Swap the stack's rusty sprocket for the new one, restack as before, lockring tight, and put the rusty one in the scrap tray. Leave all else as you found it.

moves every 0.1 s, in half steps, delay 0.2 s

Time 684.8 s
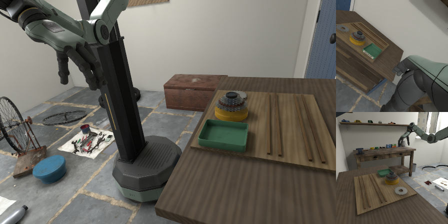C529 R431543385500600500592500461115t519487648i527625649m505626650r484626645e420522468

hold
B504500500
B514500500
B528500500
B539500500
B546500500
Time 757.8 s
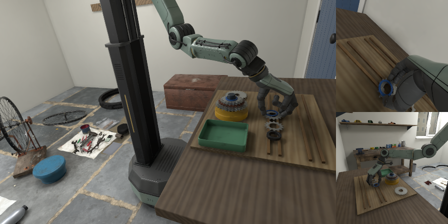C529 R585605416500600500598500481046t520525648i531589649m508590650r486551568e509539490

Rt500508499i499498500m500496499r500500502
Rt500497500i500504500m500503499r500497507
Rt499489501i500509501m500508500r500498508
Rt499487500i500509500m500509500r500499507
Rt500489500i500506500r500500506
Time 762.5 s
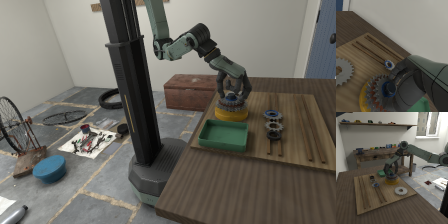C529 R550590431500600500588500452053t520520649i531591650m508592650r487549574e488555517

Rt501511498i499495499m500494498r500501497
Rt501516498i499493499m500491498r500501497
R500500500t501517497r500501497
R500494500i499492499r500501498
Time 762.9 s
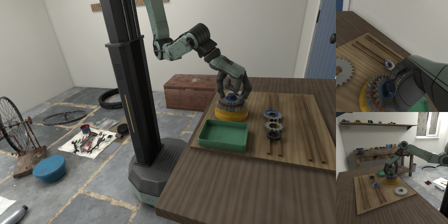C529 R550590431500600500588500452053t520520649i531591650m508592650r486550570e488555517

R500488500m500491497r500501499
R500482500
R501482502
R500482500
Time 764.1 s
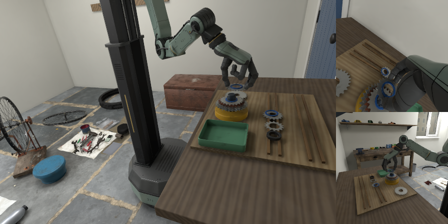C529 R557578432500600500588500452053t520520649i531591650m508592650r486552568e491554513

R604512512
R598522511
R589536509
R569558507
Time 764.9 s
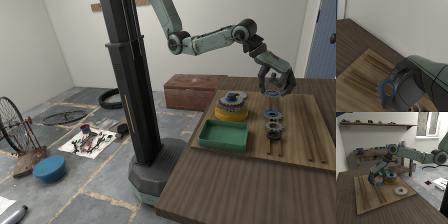C529 R594594436499600501588501452053t520520649i531591650m508592650r486552568e507549508

R497510500
hold
hold
hold
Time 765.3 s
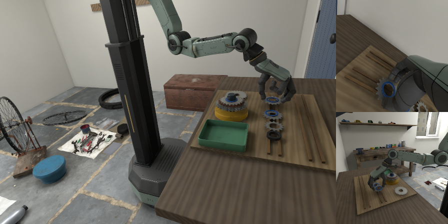C529 R594600436500600500588500452053t520520649i531591650m508592650r486552568e507549509

hold
R500512497
R502524496
R502522499
R502516499
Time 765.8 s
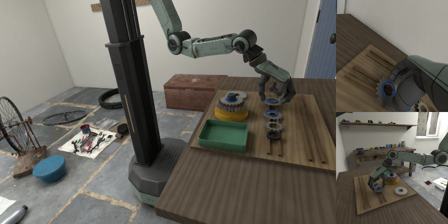C529 R594602436500600500588500452053t520520649i531591650m508592650r486552568e507549509

R500508500
hold
hold
hold
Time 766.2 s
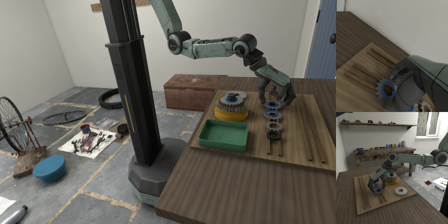C529 R594605435500600500588500452053t520520649i531591650m508592650r486552568e507549509

Rt501515498i499494499m500493498r500500501
Rt500504500i500501500m500500499r500498505
Rt500493500i500509500m500508500r500497508
Rt500488500i500512500m500511500r500499507
Rt500487500i500512500m500510500r500499507
Rt500493500i500505500m500505500
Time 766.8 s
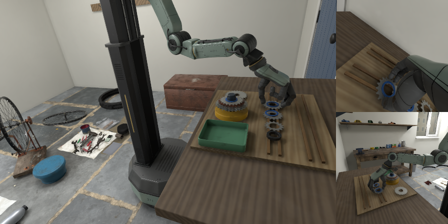C529 R594605435500600500588500452060t520518649i531597650m508597650r487549574e507549509

Rt500498500i500501500
R500500500i500499500
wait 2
R500488500
R500468500
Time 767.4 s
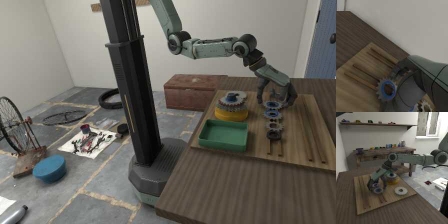C529 R594605435500600500588500452077t520508649i531604650m508604650r487548579e507549509

R497450500
R494440500500502500500
R483436499
R469436497501502502500
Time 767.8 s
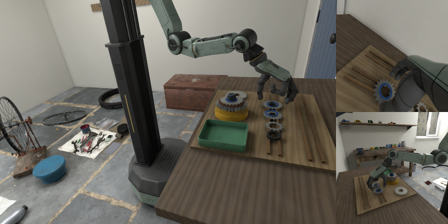C529 R594600435500600500588500452077t520508649i531604650m508604650r487548579e507549509

R448446494501504502500
R427464494
R410480492500502500500
R403494490500502500500
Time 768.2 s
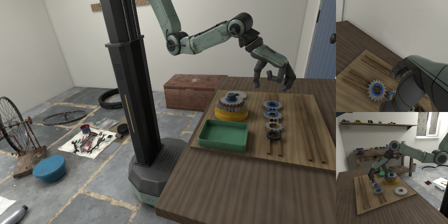C529 R589586435500600500587500450077t520508649i531604650m508604650r487548579e505550509

R400502490501504502500
R399504491501504502500
R410504492
R427504494501502502500
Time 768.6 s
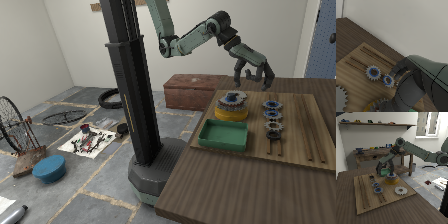C529 R566582433501600500585499448077t520508649i531604650m508604650r487548579e495553513

R454502495
hold
R499500498
hold
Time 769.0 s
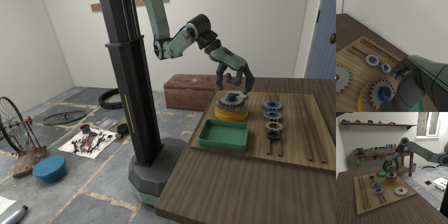C529 R551583431501600500585499447077t520508649i531604650m508604650r487548579e488555517

R500500500
R500510500
R500528500
R500538500
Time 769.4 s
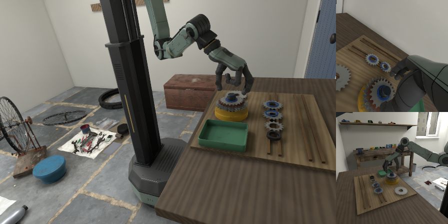C529 R550583431500600500585500447077t520508649i531604650m508604650r487548579e488555516

R500540500
R498530501
hold
hold
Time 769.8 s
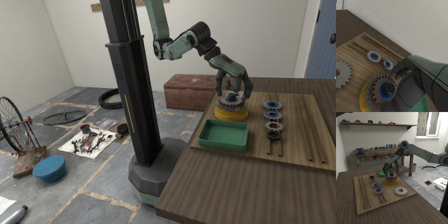C529 R550590431500600500585500447077t520508649i531604650m508604650r487548579e488556518

Rm500499500
hold
Rt500504500i500497500m500497500
Rt500507500i500493500m500493500
Rt500510500i500491500m500490500
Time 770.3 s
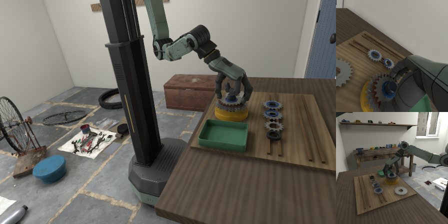C529 R550592431500600500585500447077t520508649i531604650m508604650r487548579e487556519

Rt500511500i500490500m500488500
Rt500501500i500501500m500499500
Rt500505500i500500499m500498499r500500497
R498504501t500508499i500499499m500496498r500500496
hold
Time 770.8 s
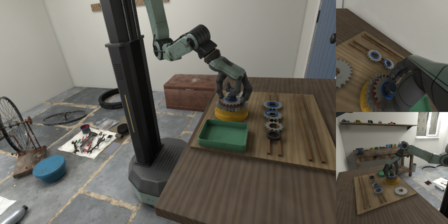C529 R550592431500600500585500447065t519514649i531596650m508600651r487548579e487556519

Rr500500497
Rr500500497
Rm500495500r500500497
Rr500501497
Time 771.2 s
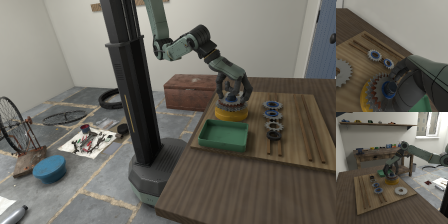C529 R550592431500600500585500447065t519515649i531597649m508601649r487549575e487556519

Rr500501497
Rt501512499i499495500m500493499r500501497
R500502500t501515499i499494500m500491499r500501497
R500498500r500501498
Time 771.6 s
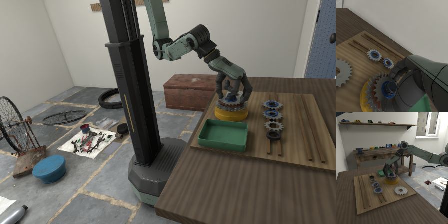C529 R550592431500600500585500447065t519515648i531597649m508601650r487550571e487556519

R500492500r500502498
R500486500
R500482500t501515498
R500482500
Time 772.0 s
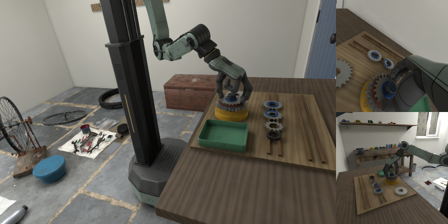C529 R550591431500600500585500447065t519515649i531597650m508601650r487551568e487556519

R500484500
R500484500
R500484500
R500478500
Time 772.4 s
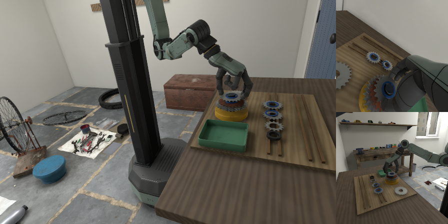C529 R550587431500600500585500447065t520515649i531597650m508601650r487552567e488556518

R500468500
R508464504
R523468512
R545482522
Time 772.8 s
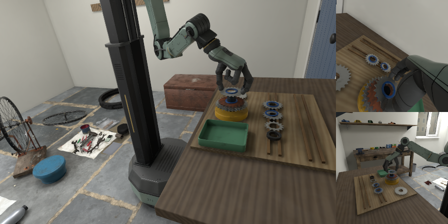C529 R550581431500600500585500447065t520515649i531597650m508601650r487552567e488555516

R568496534
R583504543
R589506543
R587506542
